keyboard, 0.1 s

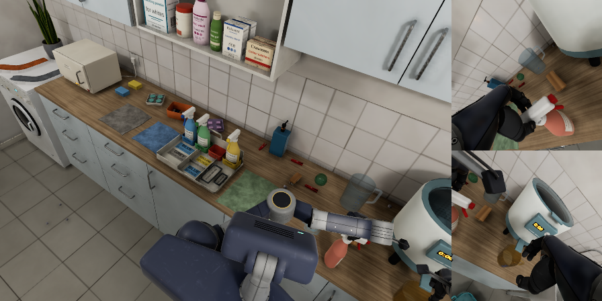R 703 884 324, 5 100 -6, 64 1 77, 38, tips 15 21 125, 24 73 125, 7 73 126, -10 40 66, -22 39 60. L 537 947 553, -16 99 6, -38 0 -93, 19, tips 15 -28 124, 24 -62 125, 6 -62 125, -10 -40 60, -21 -40 54. Base. Camera 1197, 5 70 72, 100 -7 0

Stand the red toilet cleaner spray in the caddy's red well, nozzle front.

L> x15
